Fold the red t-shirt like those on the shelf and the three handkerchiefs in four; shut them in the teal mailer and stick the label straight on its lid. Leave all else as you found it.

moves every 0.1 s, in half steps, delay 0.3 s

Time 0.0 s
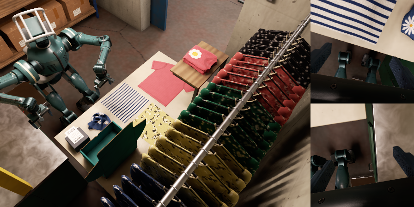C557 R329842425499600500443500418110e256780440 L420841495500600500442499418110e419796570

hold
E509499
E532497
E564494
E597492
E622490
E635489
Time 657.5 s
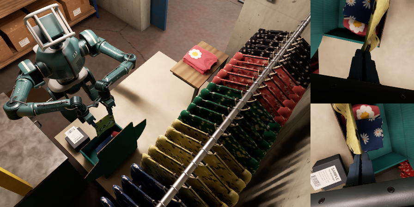C557 R423812401528595488569472433002e334754396 L444810423513595473432528567004e469776504

R518508457494496495500 L515506457494498495500
R519508455495496493500 L516508458496498496500
R519508455497498494500 L516508458496496496500
R518508457496498496500 L515510457494496495500
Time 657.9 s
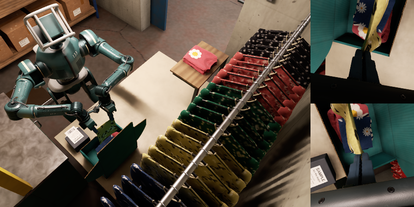C557 R427812391531594485569467436002e335755396 L448811414517594470431533565004e465775499

R518508457494498495500 L515510460494498495500
R518508457495498493500 L515508460494498495500
R518508457497498494500 L516508458496498496500
R519510458496498496500e514508502 L516510458496498496500
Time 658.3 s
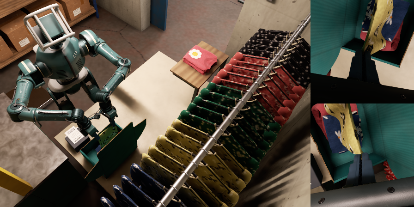C557 R431814382535592483569462438002e337758395 L451813404521592467431538562004e461776493

R521516462496498496500e519508503 L518516462496498496500
R524522468496498496500 L520522469497498494500
R524528473496500496500 L524528473497498494500
R526532478 L524532476496500496500
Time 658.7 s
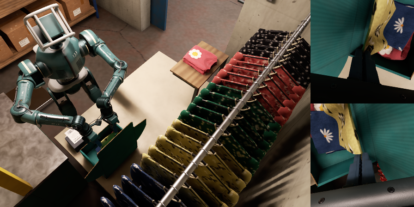C557 R435817372538590481569458441002e340761396 L455816395524590465431541559004e455776488

R526534480498500496500 L526534480
R523536481498500496500 L522536482497500497500
R518540484497500497500 L518538484497500497500
R514542488497500497500 L515540487
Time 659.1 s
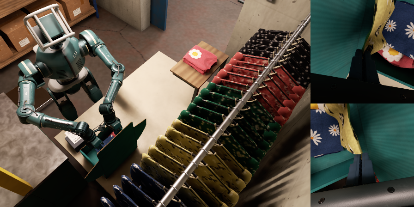C557 R440824367541589479568455442002e346766397 L460822390527589463432545558004e452779485

R508542494 L507544495499500499500e496516499
R499542501 L499544501e502518504
R488540510 L488540510e509520508
R481536515 L480536517e515518516
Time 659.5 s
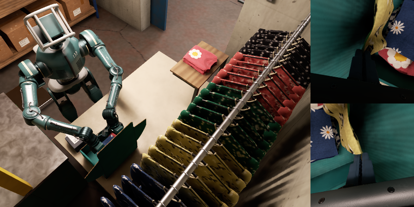C557 R443833364542588478567453443002e349772397 L463832388528588462433546557004e450783484

R475534521 L475532521
R473532524 L473532524
R471530523e474496493 L471530525
R471528523 L471528525
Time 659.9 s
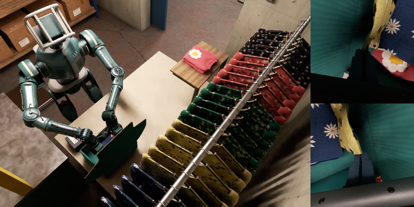C557 R440841368542588478567453443002e345774396 L459840391529588462433547557004e452787487

R471526525 L471530525
R471528525500500500500 L473528524
R471528523499500499500 L470526524499500499500
R470526524 L470526524
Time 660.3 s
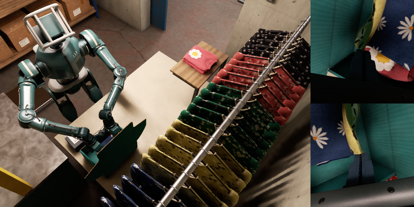C557 R433847373542588478567453443002e340774394 L453846396529588462433547557004e455791490

R471526525499500499500 L471526525499500499500
R470526524 L470526527
R470526524501500501500 L470526527501500501500
R473524524 L473526524503500503500
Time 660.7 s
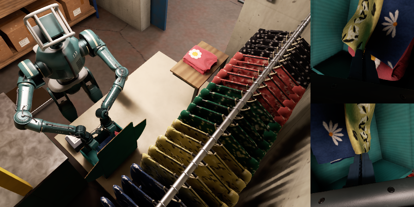C557 R427853379543587477567452443002e334776393 L447852402530587461433548557004e457795493

R482516516501500501500 L482516514
R493506505 L493504505
hold
L500500500
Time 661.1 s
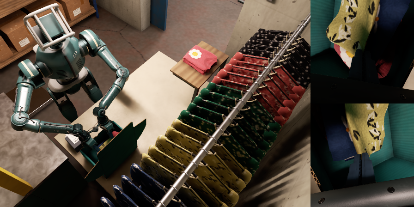C557 R421858384543588478567453443002e330778392 L441857406529588462433547557004e458798495

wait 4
R501500501
hold
hold
hold
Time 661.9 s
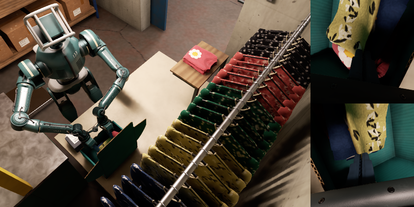C557 R421858383543588478567453443002e330778392 L441857407529588462433547557004e458798495

R490472505500500500514e490478496 L495472509500502500512
R481444509 L488444519
R471430514 L483430528e522464509
R468430517499500501508 L480432531501500499504e519462506
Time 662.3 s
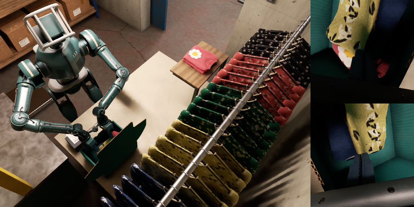C557 R421856384543588478567453443003e329776392 L440855407528588462433547558009e458797496

R471428517 L481428526
R475426515 L484426523
R475430510 L488428525
R474434498499500499500e462470506 L498434528499500499500
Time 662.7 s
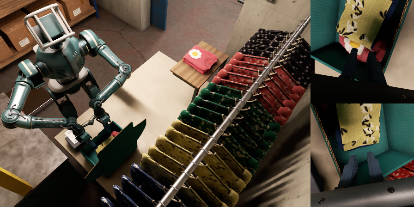C557 R414840387542588477567453443020e321768392 L437839413529588462434547558020e463790497

R469444475497500494500e452476508 L521446536496498496500
R464454454495500493500e444490508 L542454543495498493500
R459460444494500495500 L550458549494500492500
R459460441494500495500 L552460547494500492500
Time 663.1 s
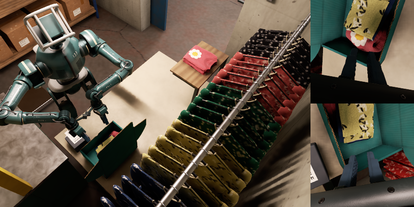C557 R409826386544586476566451443020e311762393 L437825420530587460434549557020e467783501

R461458442493500493500 L550460549495500493500
R465460446494500492500 L546462545494500495500
R479476467 L530476527496500496500
R492492488
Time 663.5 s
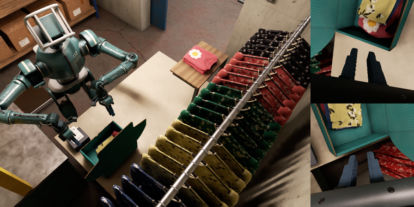C557 R400817374548583472563445446020e299763395 L448815431535583456437555554020e475779514

hold
R500502500
hold
hold
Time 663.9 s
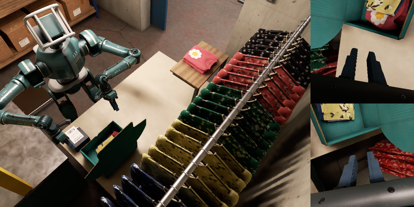C557 R397814369550582471562443446020e295763396 L452812434537581455438558553020e477778519

L500500500
hold
hold
L501500501
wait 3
R501498487508508494525 L511498502493492507525
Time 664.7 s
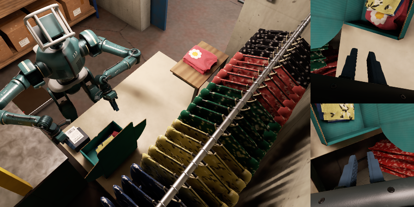C557 R397814369550582471562443446020e295763396 L452812434537581455438558553020e477778519

R500496473516516488500 L526498504485484516500e510504531
R500494470522520485500 L531498507482480519500e513508542
R500496470523520486500 L531496507482480519500
R500496467523518486500 L530496506482482519500
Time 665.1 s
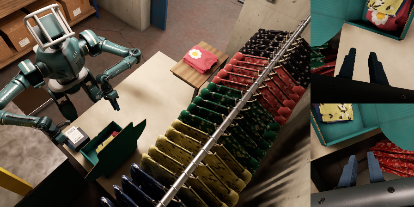C557 R397813366552581473556444439029e295764396 L455812435535581453432556546034e478779522

R499496469521518486500 L531498504482482519500
R499494469521520486500 L531498504482480519500
R500494470522520485500 L531496504482480519500
R501496469522518485500 L531496504484480521500
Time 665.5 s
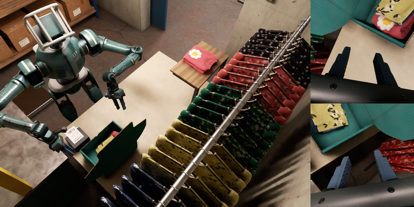C557 R397812360557579479541450423045e295765396 L462811436530579447418550528045e480782531

R500496467521518486500 L531496504485480519500
R500494467522520488500 L531498507484482518500
R501492469522520488500 L530496506482482519500
R500494470521518486500 L530496506482480519500
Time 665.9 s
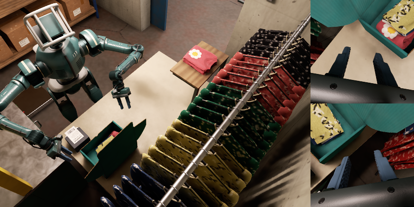C557 R397811353562576483523461411045e295767396 L469811437527577442408539509045e481785538

R501496469522518485500 L531496504482480519500
R500496467522520485500 L533496506482480519500
R501494469521520486500 L533496506482480519500
R500494467521518486500 L533496506484482518500
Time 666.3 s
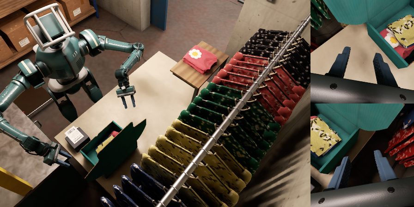C557 R397810346568572485506475403045e297769395 L475810438525572436404525491045e481788544

R500494467521518486521e510502498 L531496504484482518521
R507496469521516486500e517502496 L531496499482484516500
R520496472516508485500 L531500487482490514500
R546502477509494484500 L532504459480504507500e498508493
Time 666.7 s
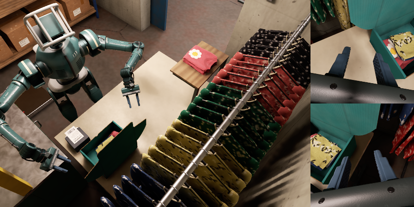C557 R397809339573567486489491401048e299770394 L483809439525567430404509474051e480790550

R570508480502482480500 L529510432482518499500
R580512484499478480500 L529510424481524497500
R573512485498478482500 L525510428483524495500
R548506492498486487500 L516504455487516496500
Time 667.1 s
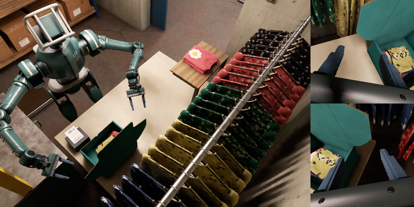C557 R406809333581558493492500400066e311774392 L489810431520558421403500476066e480793548

R517504496500496494500 L505502483494506497500
hold
hold
hold
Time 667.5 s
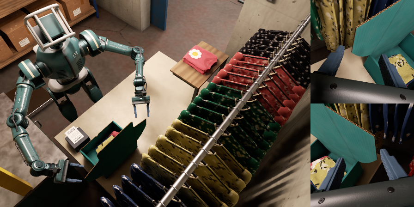C557 R417811331586550502503500400066e327780392 L493811421511550414401500487066e479795542

hold
R511500497500502494503 L501500490496498499503
R521502495500504492500 L502500480491496498500
R527504495501506490500 L503502476490494499500
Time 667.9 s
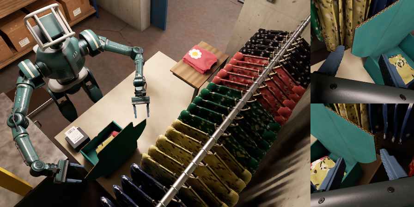C557 R417811331587550502502500400066e327780392 L493811421511550414401500487066e479795542

R527502495499506489500e517524502 L503500476490494499500
R525502493499506489500 L503498476489494498500
R525504493501506490497 L503500476489494498500
R525502496500506492500 L503500476490496499500
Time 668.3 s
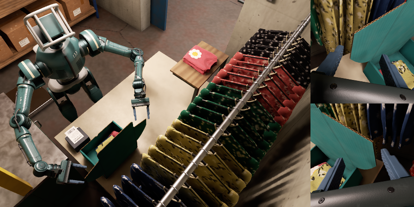C557 R422811330590543499499499400069e330783393 L494811416515544412401500483069e478798539

R525500499501504493500 L503500476493496499497
R525500499500502494500 L504500474494496497500
R524500500500502494480 L503500476496498499481
R514500505 L499500486
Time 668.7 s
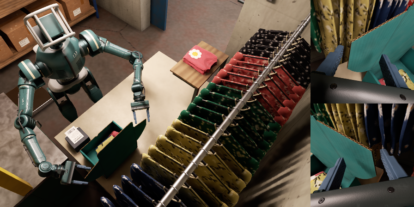C557 R427812329593537495495500400066e335786394 L494811411519537409402500480066e476801535

R502500510499500501480 L491498498500500500480
R491500510500502506500 L485498508504498501500
R489498517502502510500 L479498511509498502500
R488498519501502511500 L481500509511498502500
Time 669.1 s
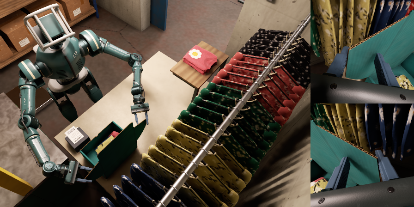C557 R430812329593536494493499400041e336787394 L495811408521536409402500478040e476802532

R489498517501504511490 L481500509511496502492
R491500516502506513492 L482500508513494504500
R492498517502506513497 L482498508512492505500
R495498517502508513500 L482498505510492504500
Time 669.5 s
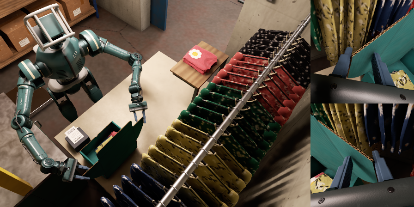C557 R427812332590543491490500400031e327785392 L491811410522543413403500475031e476801533

R496498516502508513500 L482498502511492502500
R498498514502506510500 L486500501509494502500
hold
hold
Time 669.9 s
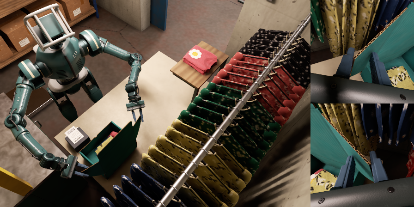C557 R425812335585551486484500401028e322780392 L489811412527551418405500469031e476800531

R500500500500500500500 L500500500500500500500
hold
R500500500500500500503
hold
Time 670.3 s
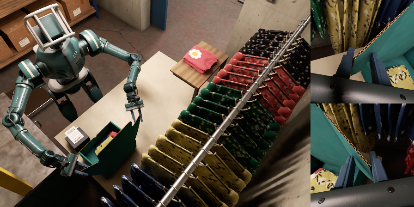C557 R424812335584553485483500402028e321779392 L488811412528552419405500468031e476800530

hold
hold
hold
hold
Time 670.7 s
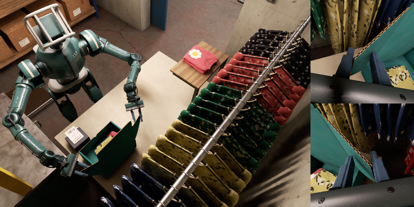C557 R424812335584553485483500402032e321779392 L488812412527552419405500468031e476800530

hold
R499498510500502506500 L490498502506496503500
R497496519502506513500 L482496502512492505500
R497494524503508514500 L475494501513492504500
R497496521503508514493 L475494501513492504495
R498498517503508514500 L479496502514492505500
R498498514503508514500 L483496501516494506500
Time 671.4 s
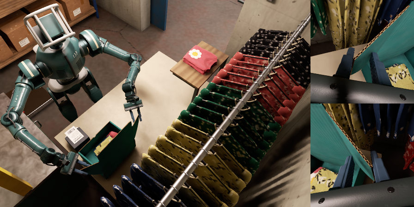C557 R424812338579559483479500402032e320775391 L486811413530558424407500464030e476798527

R498498514505506515500 L487498499516494506500
R498498514504506517493 L487498499516494506490
R496496513504506517500 L486498501515492508490
R496496513505506515500 L490498502514492505500
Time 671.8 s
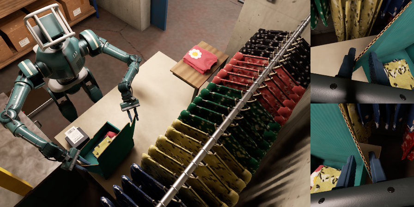C557 R423811341572567481474501403025e320769392 L482810413530567432409500459026e475795522

R498498511505508515500 L487498499516492506500
R499498513503508514500 L486496498515492508500
R502498515503508514500 L484498496513492506500
R502498515505508515500e522478506 L484498496513492506500
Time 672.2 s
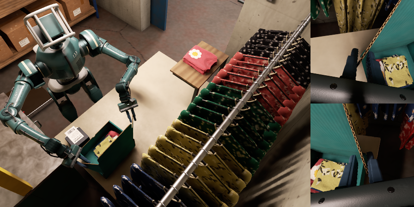C557 R422811344562576480469500405019e323765392 L479810413530576442411500454017e474792516

R502498515506506514500e524476506 L484496496513492506500
R499496513505506513500 L487496496512494508500
R500498508503504508500 L491496498507496504500
hold
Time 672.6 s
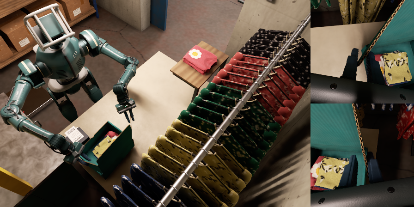C557 R423810347553583480464500407019e328760393 L476809413529583452414500449017e471789510

hold
hold
R500500506500500500496 L494500497500500500496
R502500510 L491500495
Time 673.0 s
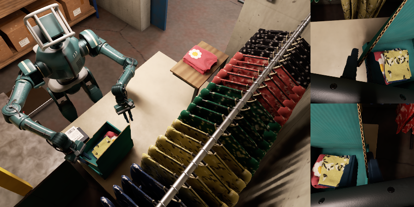C557 R423810348549585480462500408019e330759394 L475809413528585455415500447017e470788508

R502500513499500501496 L488500495499502501496
R501500511 L488498495499502501496
R502498507500500500497 L493500496500500500500
L499500499500498500497
